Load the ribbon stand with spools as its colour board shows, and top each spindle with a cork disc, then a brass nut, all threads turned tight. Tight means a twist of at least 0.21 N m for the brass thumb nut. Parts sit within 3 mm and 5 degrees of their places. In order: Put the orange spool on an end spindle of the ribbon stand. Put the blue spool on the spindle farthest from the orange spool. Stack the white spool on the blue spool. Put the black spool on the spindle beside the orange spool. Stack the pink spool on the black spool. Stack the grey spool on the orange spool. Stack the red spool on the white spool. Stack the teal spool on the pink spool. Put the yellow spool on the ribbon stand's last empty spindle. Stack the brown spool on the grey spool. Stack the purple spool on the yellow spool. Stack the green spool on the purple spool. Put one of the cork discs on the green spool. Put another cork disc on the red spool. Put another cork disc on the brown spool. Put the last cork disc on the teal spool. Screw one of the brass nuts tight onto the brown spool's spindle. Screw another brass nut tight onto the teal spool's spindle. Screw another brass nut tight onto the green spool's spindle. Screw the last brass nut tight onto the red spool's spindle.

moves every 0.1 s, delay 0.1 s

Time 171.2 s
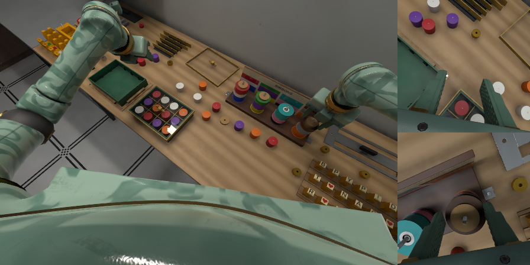C564 R596619321515598514567500425053e626559253 L446600375508582557599500485047e397581294

R500487499
R493481502501497499500
R479480505501491499500
R465486507502483498500
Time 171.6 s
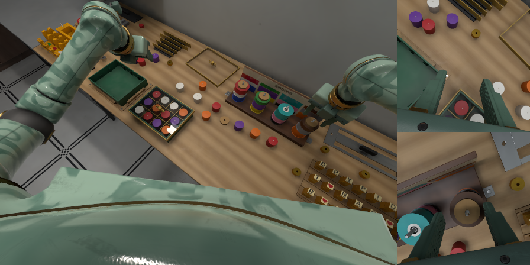C564 R594613322516598515569500428053e626558253 L446600375508582557599500485047e397581294

R458497509504477497500 L500500500
R456504510505473497500
R458506509505472498500
R460506508505471499500
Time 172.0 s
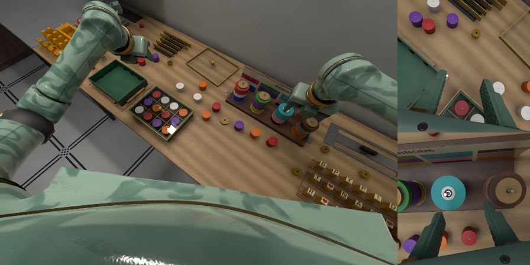C564 R574613326511596527592500462053e620563262 L446600375508582557599500485047e397581294

R461505508506471499500
R461505508507472500500
R462504508507472501500
R462504508506471501500
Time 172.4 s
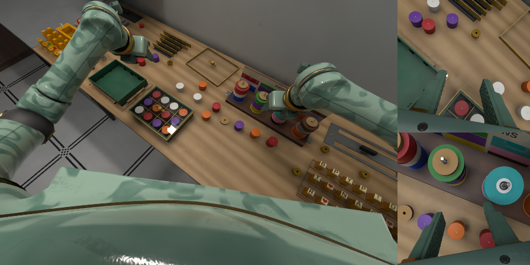C564 R557615330498593538600500504053e615569266 L446600375508582557599500485047e397581294

R461505507506471501500
R458505507506472502500
R455506507505473503500
R454510507505474503500
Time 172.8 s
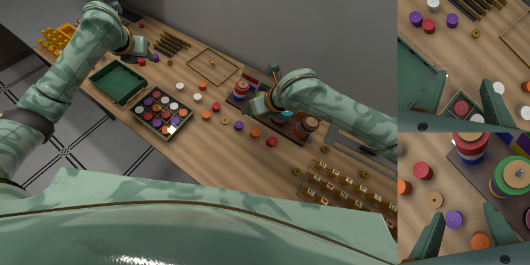C564 R541617333482590540591500541053e611573269 L446600375508582557599500485047e397581294

R455515507505476504500
R465519505503482503500
R481520502
R494515501e493511496
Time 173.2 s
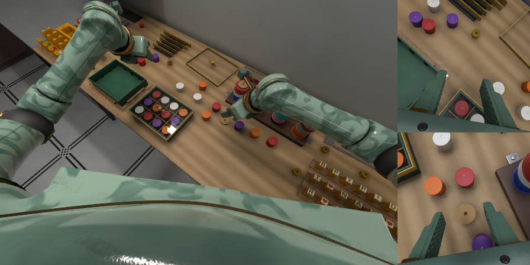C564 R524626336467587537574500567053e601580274 L446600375508582557599500485047e397581294

R499507499500500501500
hold
hold
hold
R499507501
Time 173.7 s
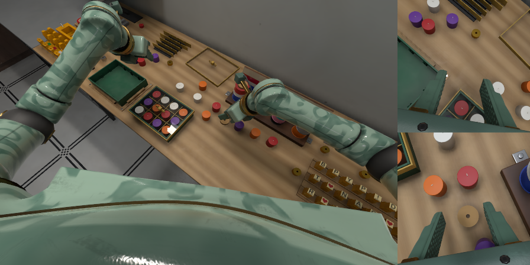C564 R523627336466587537574500567053e600581273 L446600375508582557599500485047e397581294

R499515502
R499520501
R500520500
R500516500
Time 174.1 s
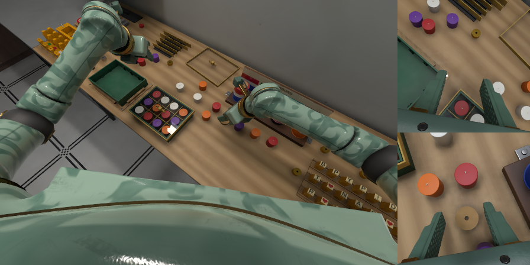C564 R523634337466587537574501567053e598584271 L446600375508582557599500485047e397581294

R500511499
R500509499
R500509500
R500506500
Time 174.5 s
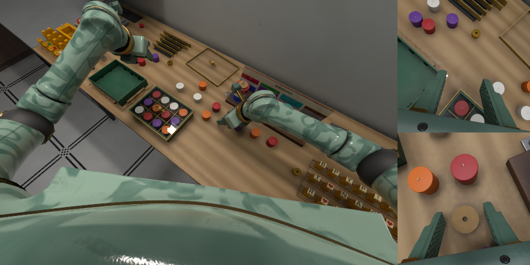C564 R523640337466587537574500567053e597586271 L446600375508582557599500485047e397581294

hold
hold
R500499499501500500480
hold
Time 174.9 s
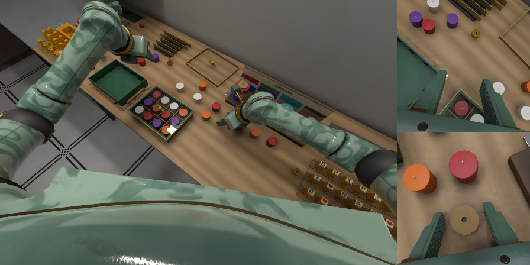C564 R523641337466587537574500567053e597586271 L446600375508582557599500485047e397581294

R500499500500500500500
hold
R500498500500500500494
R500490499
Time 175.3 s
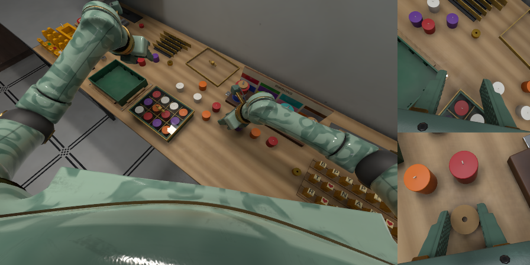C564 R523641337467587537574500567037e597586270 L446600375508582557599500485047e397581294

R502480500500501500500
R511469503500506500500
R520461507500513500500
R527463509499521500500
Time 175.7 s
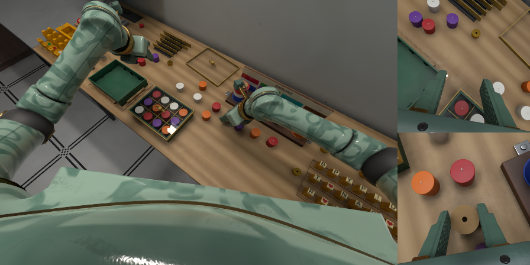C564 R526630338469586540579500562037e601581272 L446600375508582557599500485047e397581294

R531469510499527499500
R533472511500531499500e505493502
R532473510500531499500e502494504
R533473509499530499500
